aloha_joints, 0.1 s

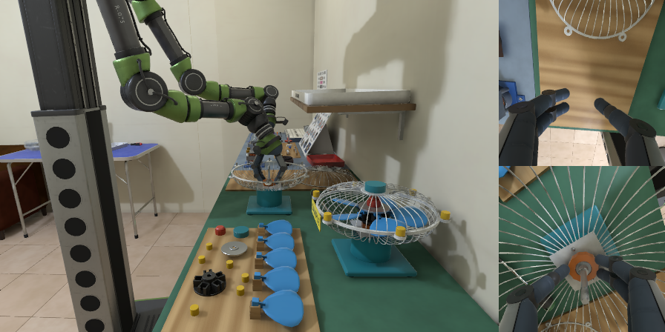R joints -29 6 78 -38 -69 -106, 499 -62 105, 0 1 -100, -81 58 1, 37, tips 0 -26 145, 12 27 146, -12 29 146. L joints 13 20 65 37 -101 69, 557 267 143, 0 0 -100, -18 -98 1, 36, tips 0 27 146, 12 -26 146, -12 -26 147. Torso joints 831. Base. Camera 335 -1019 407, 10 96 -25, 99 -11 -3
[0.232, 0.349, 1.138, 0.648, -1.764, 1.199, 0.28, 0.000, 0.027, 0.146, 0.012, -0.026, 0.146, -0.012, -0.026, 0.147, -0.500, 0.098, 1.365, -0.662, -1.200, -1.854, 0.29, 0.000, -0.026, 0.145, 0.012, 0.027, 0.146, -0.012, 0.029, 0.146, 0.831, 0.000, 0.000, 0.000]

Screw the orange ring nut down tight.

[0.232, 0.349, 1.136, 0.648, -1.764, 1.199, 0.28, 0.000, 0.027, 0.146, 0.012, -0.025, 0.146, -0.012, -0.025, 0.147, -0.518, 0.215, 1.213, -0.693, -1.555, -1.369, 0.18, 0.000, -0.019, 0.142, 0.012, 0.020, 0.145, -0.012, 0.020, 0.145, 0.831, 0.000, 0.000, 0.000]
